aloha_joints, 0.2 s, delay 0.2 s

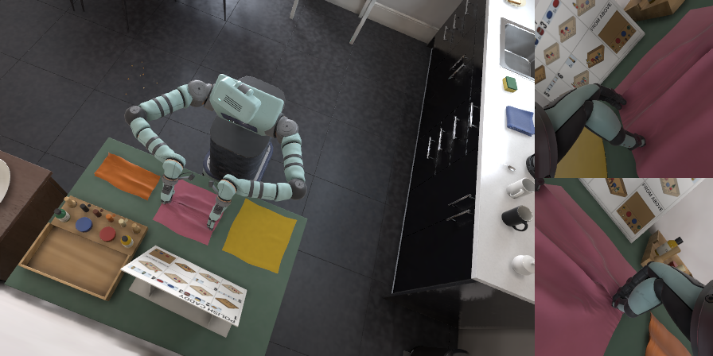R joints 108 61 -69 104 89 -94 98, 662 -125 811, 2 0 -100, 100 0 2, 0, tips 12 27 103, 17 32 101, 4 31 102. L joints 112 56 -70 102 90 -98 104, 657 87 817, 3 0 -100, -100 -1 -3, 62, tips 13 -2 104, 18 -77 105, 3 -77 105. Torso joints 49. Base. Camera 1072 216 2214, -45 1 -89, -35 92 19
[1.947, 0.971, -1.223, 1.782, 1.566, -1.711, 1.810, 0.77, 0.013, -0.002, 0.104, 0.018, -0.077, 0.105, 0.003, -0.077, 0.105, 1.893, 1.071, -1.198, 1.807, 1.552, -1.640, 1.704, 0.00, 0.012, 0.027, 0.103, 0.017, 0.032, 0.101, 0.004, 0.031, 0.102, 0.049, 0.000, 0.000, 0.000]

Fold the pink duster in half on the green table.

[1.938, 0.970, -1.226, 1.787, 1.555, -1.706, 1.813, 0.77, 0.013, -0.001, 0.105, 0.018, -0.077, 0.105, 0.003, -0.077, 0.105, 1.887, 1.069, -1.199, 1.805, 1.542, -1.635, 1.702, 0.00, 0.015, 0.047, 0.095, 0.015, 0.023, 0.096, 0.004, 0.030, 0.100, 0.048, 0.000, 0.000, 0.000]
